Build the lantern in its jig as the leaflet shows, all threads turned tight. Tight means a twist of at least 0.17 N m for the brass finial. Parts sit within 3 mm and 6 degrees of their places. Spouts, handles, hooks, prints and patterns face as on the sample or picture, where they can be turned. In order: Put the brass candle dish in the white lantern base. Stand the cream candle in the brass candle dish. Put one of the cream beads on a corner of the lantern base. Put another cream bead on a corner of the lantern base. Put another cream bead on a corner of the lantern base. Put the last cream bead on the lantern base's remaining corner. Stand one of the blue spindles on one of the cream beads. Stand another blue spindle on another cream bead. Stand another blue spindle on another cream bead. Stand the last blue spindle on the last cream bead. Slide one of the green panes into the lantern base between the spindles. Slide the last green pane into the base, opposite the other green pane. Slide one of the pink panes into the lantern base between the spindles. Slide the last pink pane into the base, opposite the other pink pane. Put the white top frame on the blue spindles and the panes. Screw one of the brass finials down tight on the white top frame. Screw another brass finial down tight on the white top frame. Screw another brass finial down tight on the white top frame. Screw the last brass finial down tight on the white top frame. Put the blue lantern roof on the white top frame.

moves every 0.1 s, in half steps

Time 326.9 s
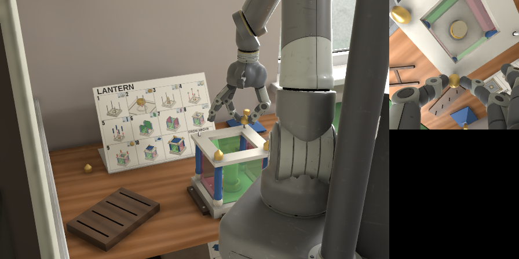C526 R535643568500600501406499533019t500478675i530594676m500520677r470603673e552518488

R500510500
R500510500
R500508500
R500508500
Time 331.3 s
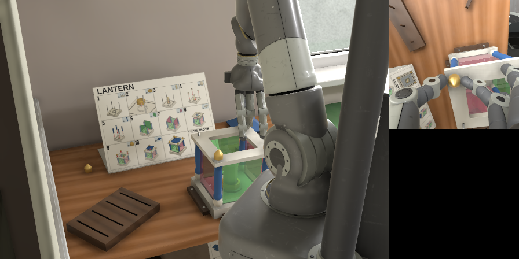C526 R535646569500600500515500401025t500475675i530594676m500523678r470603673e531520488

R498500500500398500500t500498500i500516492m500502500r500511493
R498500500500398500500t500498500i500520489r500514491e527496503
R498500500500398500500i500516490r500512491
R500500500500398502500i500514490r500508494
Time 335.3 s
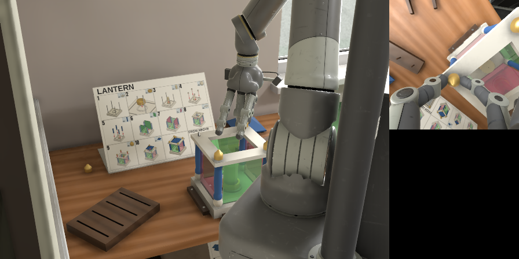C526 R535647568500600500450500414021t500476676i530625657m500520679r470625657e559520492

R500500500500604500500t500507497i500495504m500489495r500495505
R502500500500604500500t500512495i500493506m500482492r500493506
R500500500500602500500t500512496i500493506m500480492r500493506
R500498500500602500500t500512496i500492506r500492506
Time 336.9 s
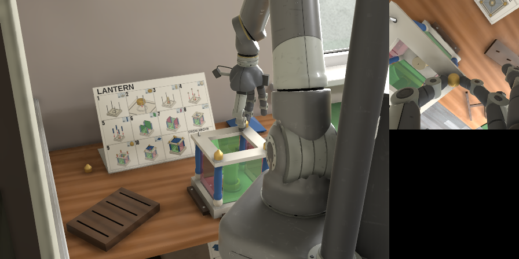C526 R535647569499600500541500591018t500477675i530596676m500519677r470596676e544519490

R500498500500602498500
R500498500500602498500
R502498500502602500500e491498496
R502498498502602500500
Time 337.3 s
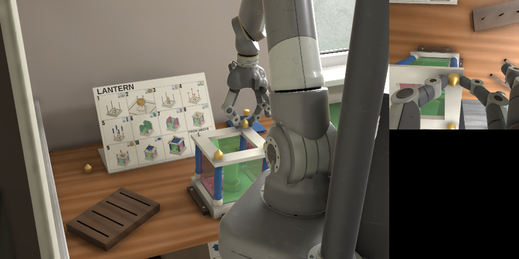C526 R535647569500600500596500526018t500477675i530595676m500519677r470595676e540519489

R502498500500602500500
R500498500500602500500
R500498498500602500500
R500498498500602500500
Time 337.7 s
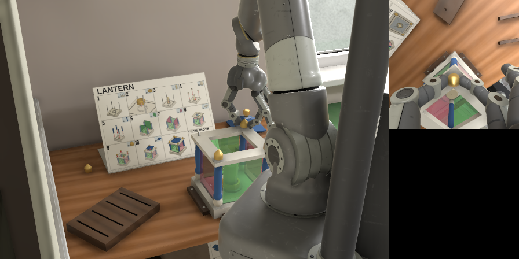C526 R535647568499600501587501451018t500477675i530595676m500519678r470595676e536519489

R500498500498602498500
R500498500498602498500
R500498500500602500500e483502495
R500498500502602500500
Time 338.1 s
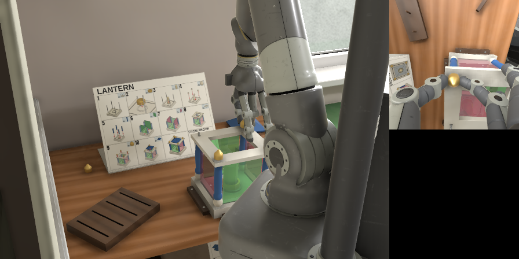C526 R535647568500600500527500404018t500477675i530595676m500519678r470595676e532520488

R500498500500594500500
R500498500500558498500
R500498500500520498500
hold
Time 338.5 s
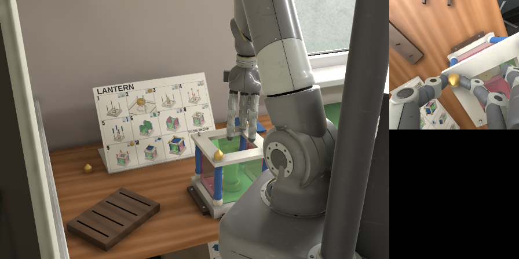C526 R535647568500600500481501402018t500477675i530595676m500519678r470595676e528521488

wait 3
R500496500
hold
hold
R500496500500498500500t500506498m500490497
R500496500500494500500t500499500m500499500
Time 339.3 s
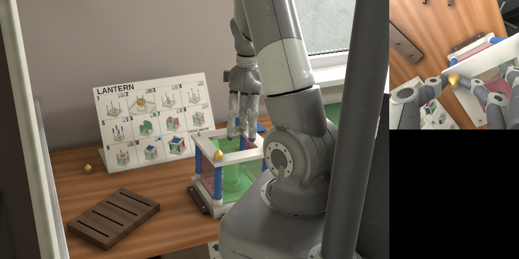C526 R535647568500600500483500401019t500477675i530595676m500519678r470595676e528521488

R502496498500486500500t500498500m500501500
R502496498500474500500t500497500m500502500
R500498500498444500500t500497500m500503499
R500500500498414500500t500497500m500503500
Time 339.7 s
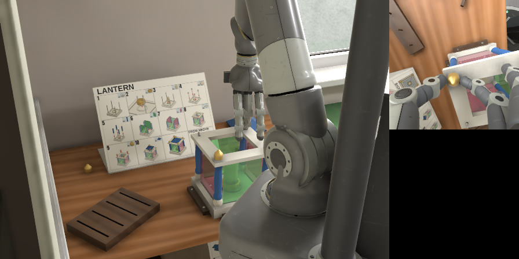C526 R535646568500600500515500401025t500474675i530595676m500522678r470595676e530520488

R502500500500400500500i500504498m500504500r500504498
R502500498500398502500i500515492r500515492e531494500
R500500498500398502500i500520488m500503500r500520488
R500500500500398500500t500499500i500519488r500519488
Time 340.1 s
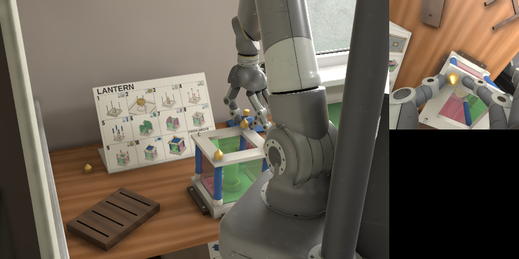C526 R535646568500600500581500441030t500472676i530610668m500526678r470610668e535519488

R500500500500398500500i500516489r500516489
R500500500500398500500
R502500502500398500500i500506495r500506495
R500500502500398500500i500502498r500502498
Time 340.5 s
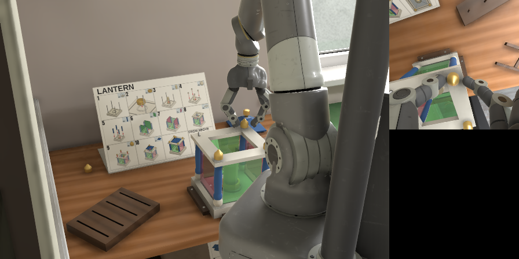C526 R535646568500600500599500515032t500472676i530623659m500526678r470623659e539519489

R500500500500398500500r500502498
R500498500500398500500i500504496
R500498500498398500500
R500500500498398500500e524500506
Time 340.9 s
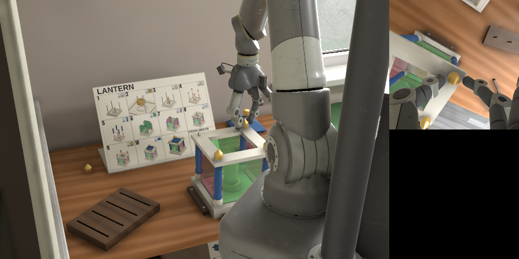C526 R535646568500600500559500581032t500472676i530621660m500526678r470624657e542519489

R500502502500398502500
R502500502500398502500
R500500500500398500500
R498500500500400500500
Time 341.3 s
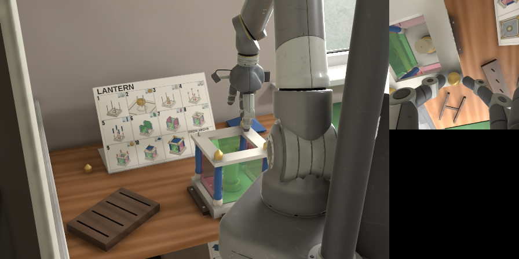C526 R535646569500600500485500599032t500472676i530621660m500526678r470625657e547519490

R498500500500400500500
R500498500500398500500
R500500500500398500500
R500500500500398500500
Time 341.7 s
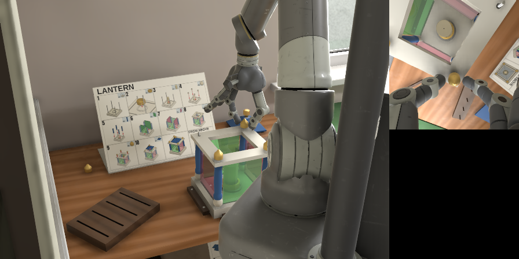C526 R535646569500600500426500567032t500472676i530621660m500526678r470625657e550519490

R500500500500398500500
R500500498500398500500
R500500498500398500500e523502504
R498500500500398500500
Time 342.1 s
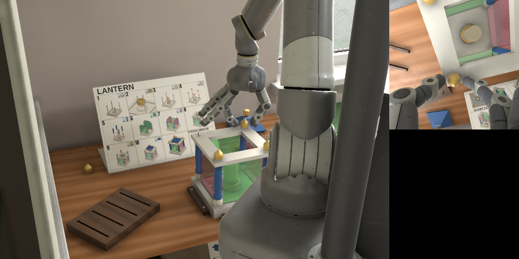C526 R535646568500600500401500486032t500472676i530621660m500526678r470625657e554519491

R500500500500398500500
R500500500500400500500
R500500498500400500500
R500500500500398500500
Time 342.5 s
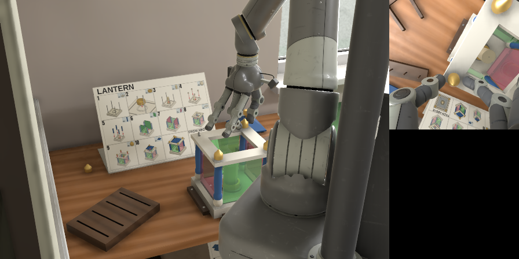C526 R535646568500600500440500420032t500472676i530621660m500526678r470625657e558520491

R500500500500398500500
R500500500500406500500
R502500498500442500500
R500500498500480500500
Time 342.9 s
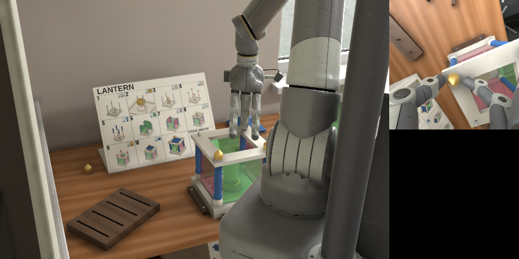C526 R535646568500600500491500400032t500472676i530621660m500526678r470625657e561520492

hold
hold
hold
hold
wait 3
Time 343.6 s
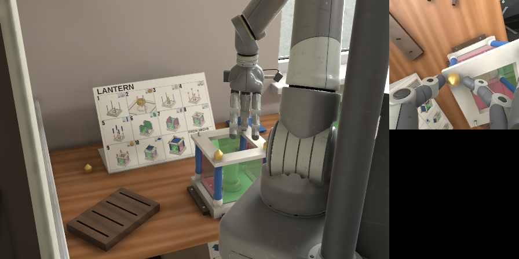C526 R535646568500600500491500400032t500472676i530621660m500526678r470625657e561520492

R500500500500502500500t500504500i500503497m500495500
R502502500500506500500
R502502500500514500500t500504500m500495500
R500500500500526500500t500504500m500495500
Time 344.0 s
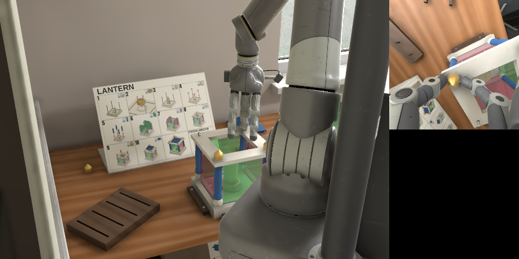C526 R535647568500600500483500401023t500475676i530620661m500522678r470625657e561520492

R498498500500556500500t500504500m500495500
R498500500500586500500t500499500m500495500
R498500500500600500500t500504498i500503497m500493497r500498501e487498498
R500500500500602500500t500509497i500499500m500486494r500493506
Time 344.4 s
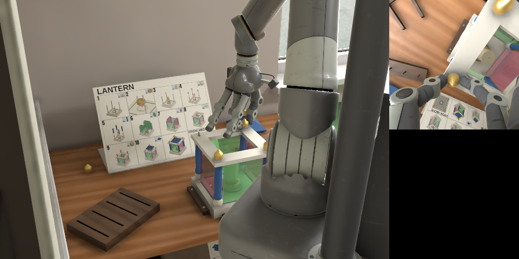C526 R535647568500600500427500432020t500476676i530620661m500519678r470623658e558520492

R500500502500602500500t500514495i500496503m500480491r500493506
R500498502500602500500i500494505r500492506
R500498502500602500500t500513496i500495504m500480492r500492506
R500498502500604500500i500496502r500492506
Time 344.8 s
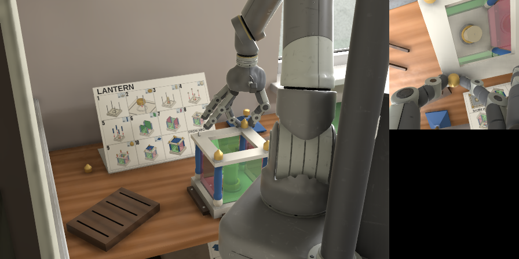C526 R535647568500600500400500503018t500477675i530612668m500519678r470614665e554519491

R500498502500602500500i500497502r500492505
R500498502500602500500r500492505
R502498502500602500500i500494503r500492505
R502498502500602500500i500496503r500492505
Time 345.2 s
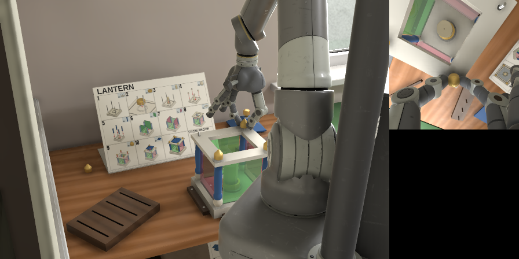C526 R535647569500600500425500566018t500478675i530608670m500519678r470606671e550519491

R502498502500602500500i500496502r500492505
R502498502502602500500i500496502r500494503
R502498502502602500500i500501499e491500496
R502498500500602500500
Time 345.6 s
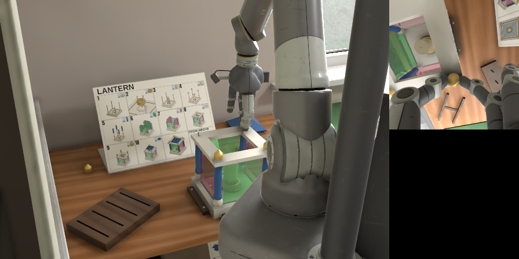C526 R535647569500600500503500600018t500477676i530600675m500519678r470597675e546519490

R504498499500602500500r500498501
R502498500500602500500
R502498500500602500500
R502500500500602500500
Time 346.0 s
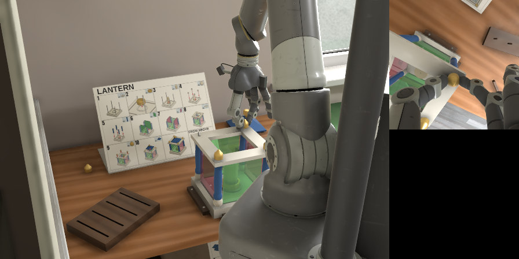C526 R535647569500600500573500569018t500477676i530602674m500518678r470596676e543519490

R502500498500602500500
R502498498500602500500
R502500498500604500500
R502500498500602500500
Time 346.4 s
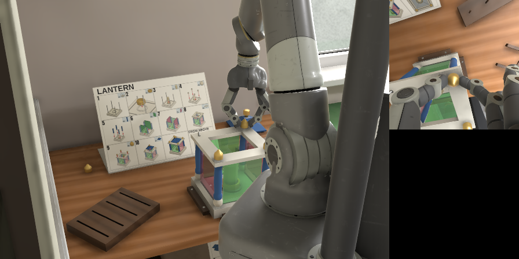C526 R535647569500600500600500497018t500477676i530603674m500518678r470596676e539519489

R500500498500602500500e487500498
R500500498500602500500
R500498498498602500500
R500500498498602498500
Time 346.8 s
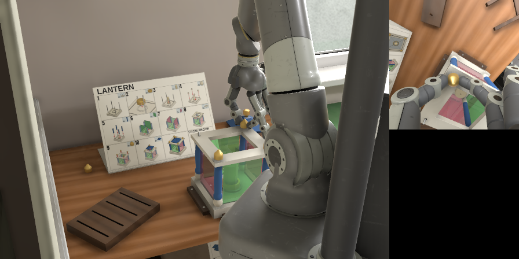C526 R535647568499600500569500427018t500477676i530603674m500518678r470596676e535519488

R500500500500602498500
R500498500500602500500
R500500500500602500500
R500500500500594500500e483504497
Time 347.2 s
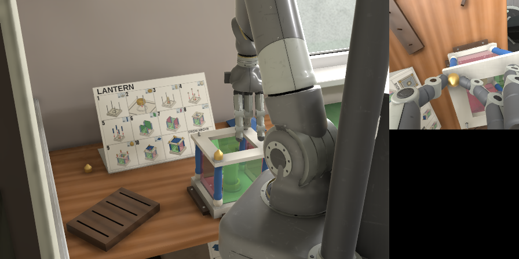C526 R535647568500600500498500400018t500477676i530603674m500518678r470596676e530520488

R500498500500558498500
R500498500500520498500
hold
hold
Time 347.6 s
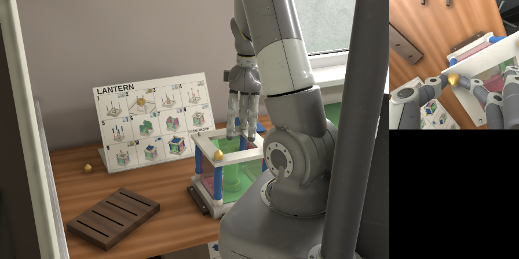C526 R535647568500600500481500402018t500477676i530603674m500518678r470596676e528521488

R500500500500496500500t500510496i500504497m500486494r500499500
R500500500500494500500t500503499i500502499m500495499
R502498500500486500500t500499500i500501500m500501500r500501500
R502500500500474500500t500498500m500502500r500501500
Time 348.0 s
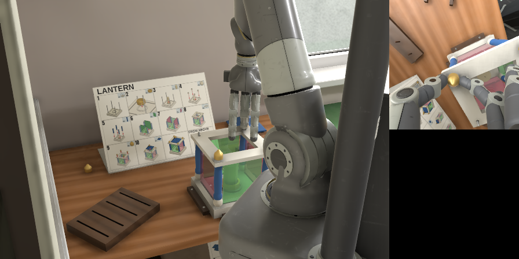C526 R535647568500600500487500401020t500476676i530602674m500520678r470595676e529521488

R502500500500444500500t500497500m500503500
R500500500500414502500t500496500i500499500m500504500
R500500500500400502500t500495500i500511493m500505500r500514492
R502500500500396500500t500498500i500514491r500521487
